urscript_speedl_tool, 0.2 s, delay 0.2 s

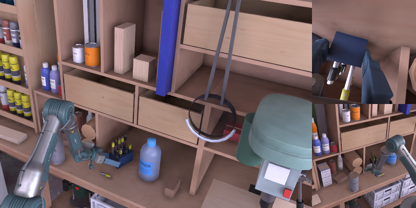R -186 1164 1382, 60 54 59, -70 0 72, 82. Camera 1204, 4 49 87, 100 -8 0

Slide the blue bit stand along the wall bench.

speedl(in_tool([0.000, 0.000, 0.000, 0.00, -0.04, -0.01]), a=5)
rq_move(0)
